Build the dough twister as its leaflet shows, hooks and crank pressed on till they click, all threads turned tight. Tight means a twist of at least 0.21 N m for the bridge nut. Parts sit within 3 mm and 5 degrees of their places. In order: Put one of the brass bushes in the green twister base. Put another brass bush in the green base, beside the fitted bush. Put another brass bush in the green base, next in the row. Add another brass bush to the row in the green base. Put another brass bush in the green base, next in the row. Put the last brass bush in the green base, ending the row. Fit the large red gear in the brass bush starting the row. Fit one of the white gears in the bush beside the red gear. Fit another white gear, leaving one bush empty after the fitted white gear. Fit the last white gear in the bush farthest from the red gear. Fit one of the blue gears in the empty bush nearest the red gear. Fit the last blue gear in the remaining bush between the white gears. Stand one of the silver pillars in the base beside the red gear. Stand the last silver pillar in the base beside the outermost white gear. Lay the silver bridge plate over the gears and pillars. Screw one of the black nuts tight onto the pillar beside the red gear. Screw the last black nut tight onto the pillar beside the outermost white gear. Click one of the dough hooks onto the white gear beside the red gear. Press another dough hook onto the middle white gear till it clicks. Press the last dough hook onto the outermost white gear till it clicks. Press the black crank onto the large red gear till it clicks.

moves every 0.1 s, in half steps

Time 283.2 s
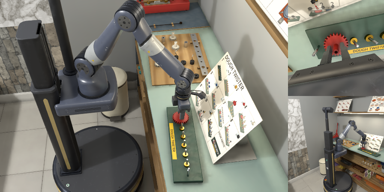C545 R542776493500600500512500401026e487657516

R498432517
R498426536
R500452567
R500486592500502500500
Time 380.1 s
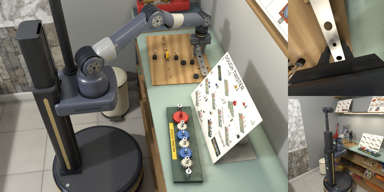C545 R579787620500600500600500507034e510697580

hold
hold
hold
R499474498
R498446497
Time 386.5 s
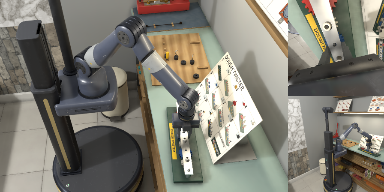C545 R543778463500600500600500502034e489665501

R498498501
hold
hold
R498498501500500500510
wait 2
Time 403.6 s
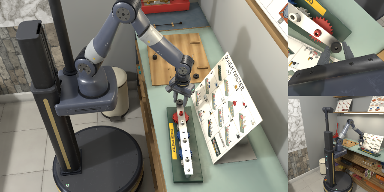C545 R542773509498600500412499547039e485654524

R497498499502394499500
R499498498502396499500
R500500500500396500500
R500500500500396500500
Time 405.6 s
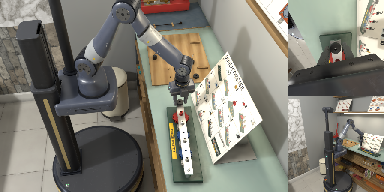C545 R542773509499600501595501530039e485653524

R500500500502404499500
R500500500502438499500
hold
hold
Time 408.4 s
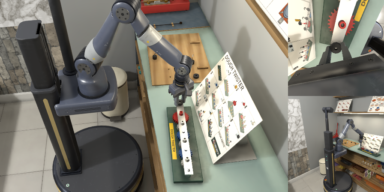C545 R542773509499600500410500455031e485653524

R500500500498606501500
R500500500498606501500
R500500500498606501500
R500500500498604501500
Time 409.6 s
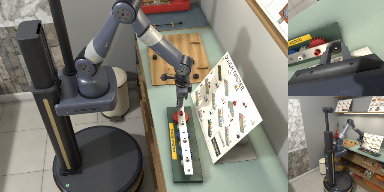C545 R542773509499600501502499600031e485654524

hold
R501500502500500500510
R501500502500500500508
hold
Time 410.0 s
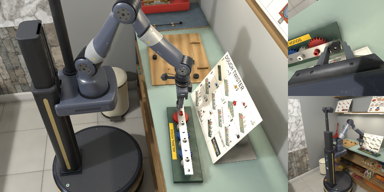C545 R542773509499600501502499600041e485654524

R497498499
R497498499500492500500
R497498499500456500500
R499500498500416500500
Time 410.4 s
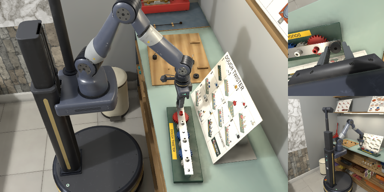C545 R542773509498600501479499598039e485654524

R500500500500400500500
R500500500502396499500
R497498499502394499500
R497498499502396499500
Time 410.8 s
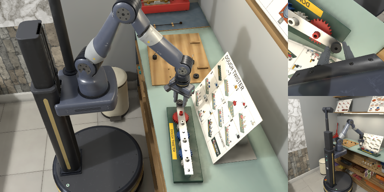C545 R542773509499600500416499555039e485654524

R500498500500396500500
R500500500500396500500
R500500500502396499500
R497500499502396499500
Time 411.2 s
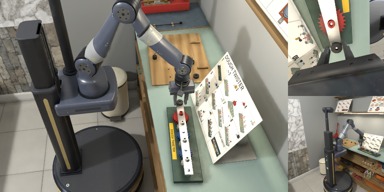C545 R542773509499600500402499480039e485654524

R497498499500396500500
R497498499500394500500
R500498500502394499500
R500500500502396499500
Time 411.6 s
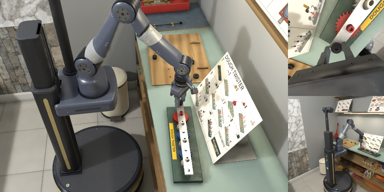C545 R542773509500600500445500416039e485653524

R500500500500396500500
R497500499500396500500
R498498501500396500500
R498498501500398500500
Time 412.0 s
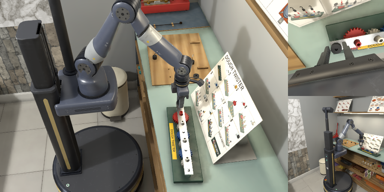C545 R542773509500600500520500402039e485653524

R500498500500396500500
R499500498502396499500
R497500499502396499500
R497500499500394500500
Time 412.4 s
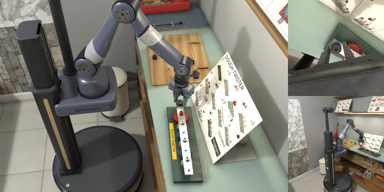C545 R542773509500600501583501445039e485653524

R498498501500396500500
R500498500500396500500
R500498500500396500500
R500500500502396499500
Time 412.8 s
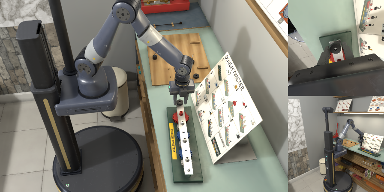C545 R542773509499600501598501520039e485653524

R497500499502396499500
R497500499500402500500
R498498501499438498500
R500498500
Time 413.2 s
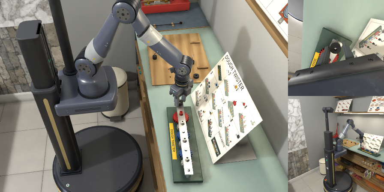C545 R542773509499600501572500570039e485653524

hold
R499500498500500500485
hold
hold
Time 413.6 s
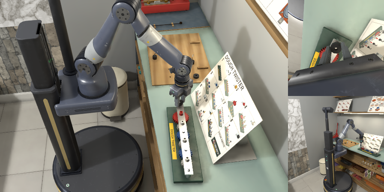C545 R542773508499600501572500570031e485653524

hold
R501498502500508500500
R501498502500544500500
R501500502500582500504
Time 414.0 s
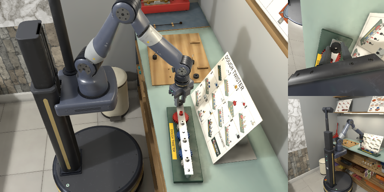C545 R542773508499600501585500553031e485653524

R501500502500602500500
R501500502500606500500
R501500502500606500500
R501500502500606500500
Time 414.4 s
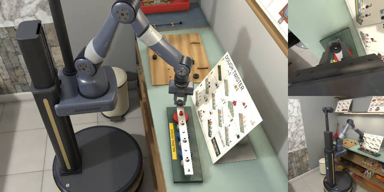C545 R542773508500600501597500477031e485653524

R501500502500604500500
R501500502500606500500
R501500502500608500500
R501500502498606501500
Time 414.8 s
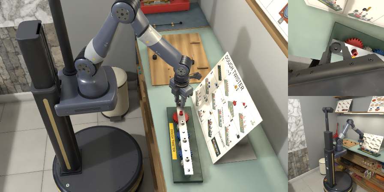C545 R542773508500600501561500421031e484653524

R501500502500606500500
R503500501500606500500
R503500501500606500500
R503500501499604498500
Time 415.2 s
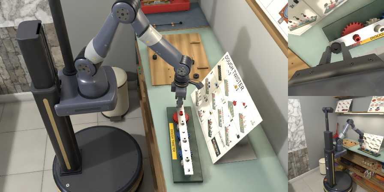C545 R542773509499600500478500403031e485653524

R503500501499606498500
R503498501500606500500
R503498501500606500500
R503500501497606499500
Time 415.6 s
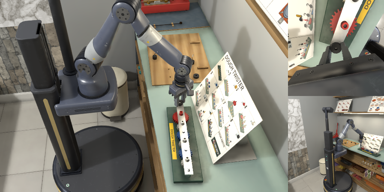C545 R542773509499600500415500447031e485653524

R502500499497606499500
R500498500500606500500
R500498500500606500500
R500498500498606501500
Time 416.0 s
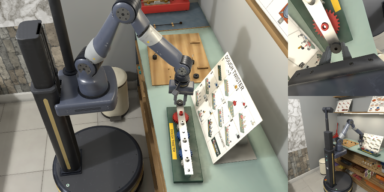C545 R542773509499600500403499523031e485653524

R500498500498604501500
R500498500500604500500
R500498500500604500500
R500498500498604501500
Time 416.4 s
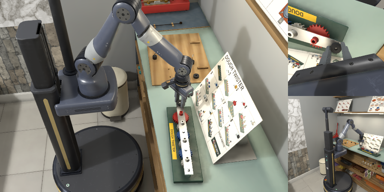C545 R542773509499600501448499585031e485654524

R500498500498604501500
R501498502500598500500
R501498502499562498500
hold
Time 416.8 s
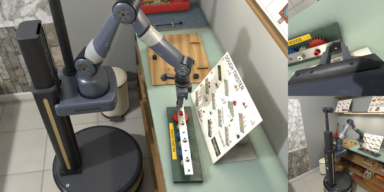C545 R542773509499600501501499600031e485654524

hold
hold
R498500501500500500500
hold
hold
hold
R498500501500500500500
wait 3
R498500501500500500510
R498500501500500500508
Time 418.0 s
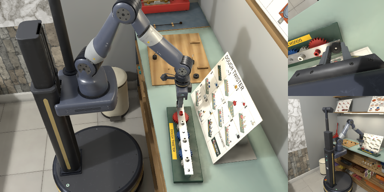C545 R542773509499600501502499600032e485654524

hold
R499498498
R499498498500490500500
R500498500500450500500
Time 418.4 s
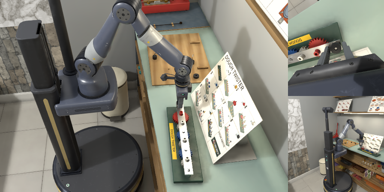C545 R542773509498600501499499600039e485654524

R500498500502414499500
R500498500502398499500
R500500500500396500500
R500500500500396500500
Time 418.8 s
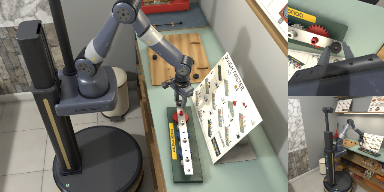C545 R542773509498600500434499575039e485654524

R499500498502396499500
R497498499502396499500
R498498501502396499500
R500498500500396500500
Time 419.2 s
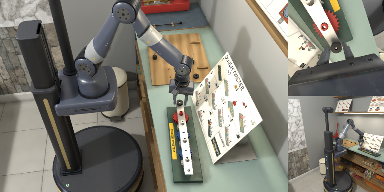C545 R542773509499600500401499517039e485654524

R499500498500396500500
R497500499502396499500
R498500501502394499500
R500498500500394500500
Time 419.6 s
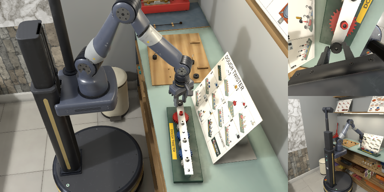C545 R542773509500600500425500434039e485653524

R500498500500396500500
R497500499500396500500
R497500499500396500500
R498498501502396499500
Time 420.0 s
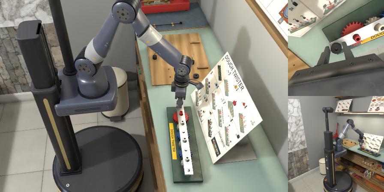C545 R542773509500600500493500400039e485653524

R500498500502396499500
R499500498500396500500
R500500500500396500500
R498498501500396500500
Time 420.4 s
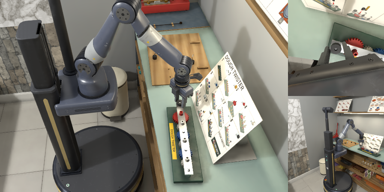C545 R542773509500600501566501424039e485654524

R498498501500396500500
R497500499500396500500
R499500498502396499500
R499498498502394499500
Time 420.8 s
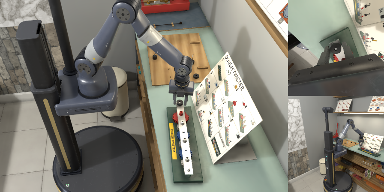C545 R542773509500600501600501493039e485654524

R498498501500396500500
R498500501500396500500
R500500500502406499500
R499498498502444499500
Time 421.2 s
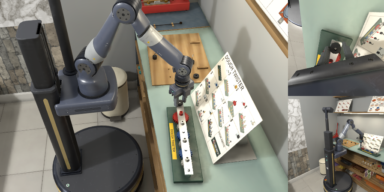C545 R542773509499600501577500563039e485654524

hold
hold
R498500501499500498485
hold
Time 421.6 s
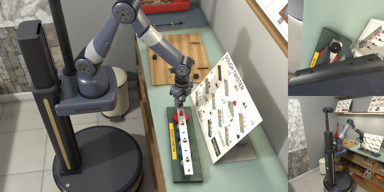C545 R542773509499600501572500570034e485654524

R500500500500500500500
hold
R501498502500510500500
R501500502500548500500
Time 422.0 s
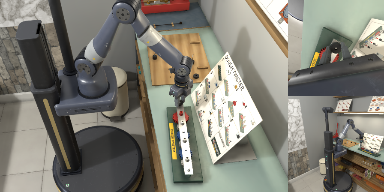C545 R542773509499600501573500568031e485654524

R501500502500586500504
R501500502500602500500
R501500502498606501500
R501500502498606501500
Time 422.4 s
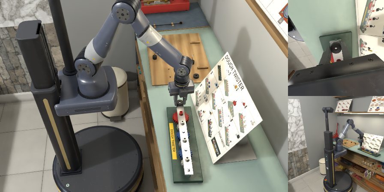C545 R542773508500600501599500515031e485653524

R501500502500606500500
R501500502500606500500
R501500502500606500500
R501500502500606500500
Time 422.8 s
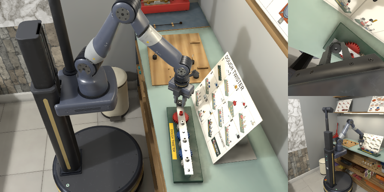C545 R542773508500600500574500433031e485653524

R501500502500606500500
R501500502500608500500
R501500502500606500500
R503500501500606500500
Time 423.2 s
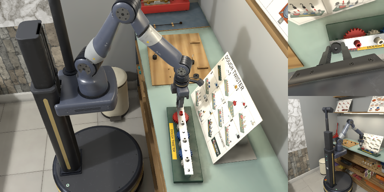C545 R542773509500600500505500400031e485653524

R503500501500606500500
R503500501499606498500
R503500501497606499500
R503500501498608501500
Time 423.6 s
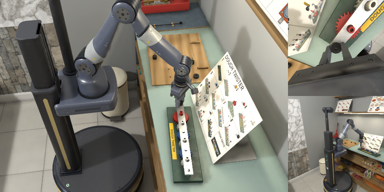C545 R542773509499600500433500425031e485654524

R501498502500608500500
R500498500499606498500
R500498500499606498500
R500498500500606500500
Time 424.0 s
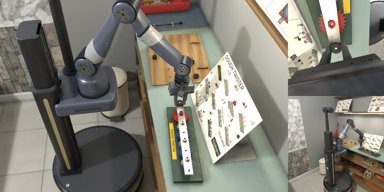C545 R542773509499600500400499495031e485654524

R501498502500604500500
R501498502498604501500
R501498502498606501500
R500498500500604500500
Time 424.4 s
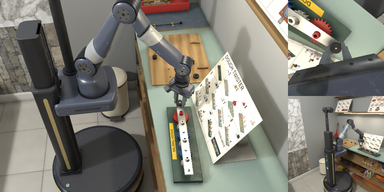C545 R542773509499600500426499568031e485654524

R501498502500604500500
R501498502500604500500
R501498502500596500500
R501498502499556498500
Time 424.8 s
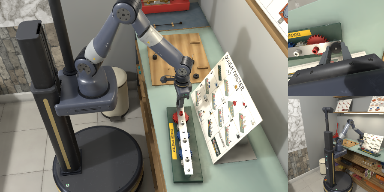C545 R542773509498600501493499600031e485654524

R501498502499518498500
hold
R500498500500500500500
hold
hold
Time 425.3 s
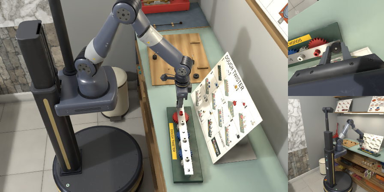C545 R542774509499600501501499600031e485654524

R501498502500498500510
R501498502500498500508
hold
R497500499500500500500
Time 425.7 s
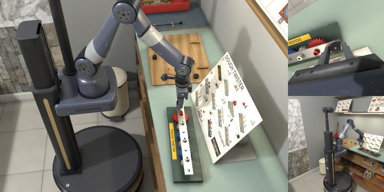C545 R542773509499600501501499600039e485654524

R497500499500490500500
R497500499500452500500
R500498500500414500500
R500498500502398499500
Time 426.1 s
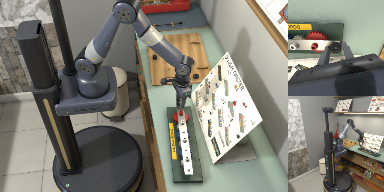C545 R542773509498600500459499591039e485654524

R499500498502396499500
R497500499500396500500
R498500501500396500500
R500498500502396499500
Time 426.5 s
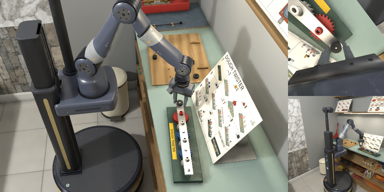C545 R542774509499600500406499535039e485654524

R499498498502396499500
R497498499500396500500
R498500501500396500500
R500500500502396499500
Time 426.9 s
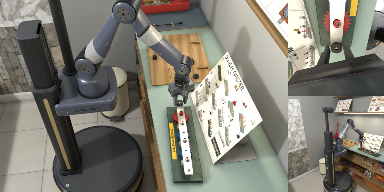C545 R542773509500600500409500458039e485654524

R499500498502396499500
R497498499500396500500
R498498501500396500500
R498500501500396500500
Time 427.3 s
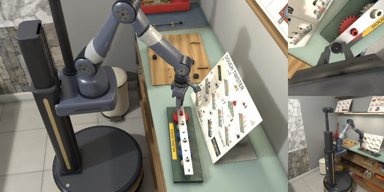C545 R542773509500600500465500406039e485653524

R500500500500398500500
R500498500500396500500
R500498500502396499500
R497500499502394499500
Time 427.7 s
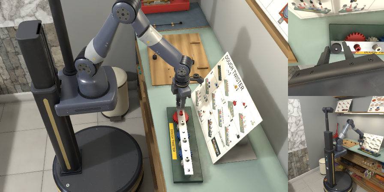C545 R542773509500600501541501409039e485653524

R497500499500394500500
R498498501500396500500
R500498500500396500500
R499500498500396500500
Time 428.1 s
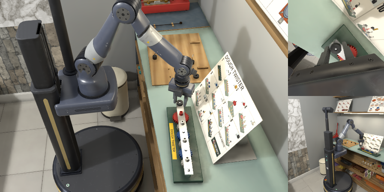C545 R542773509500600501594501465039e485654524

R497500499500396500500
R498498501502396499500
R498498501502394499500
R499500498500396500500
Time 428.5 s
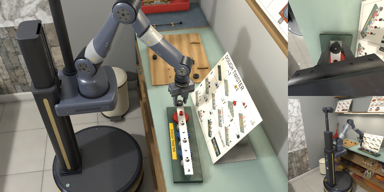C545 R542773509499600501591500541039e485654524

R499500498500406500500
R500498500502444499500
R500498500502482499500
hold
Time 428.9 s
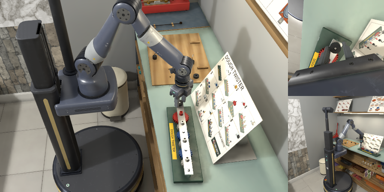C545 R542773509499600502571500570039e485654524

R497500499500500500485
hold
hold
R501498502
